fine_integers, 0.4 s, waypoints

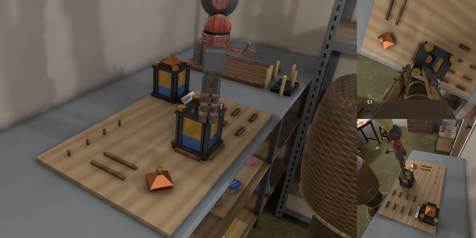R 389 277 159, 0 0 -100, 60 -80 0, 33. Camera -21 871 546, 56 -66 -50, -74 -67 5
38915,27656,15923,29770,9936,-29,3293

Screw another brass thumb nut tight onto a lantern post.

38877,27630,15952,22120,22262,-47,3296
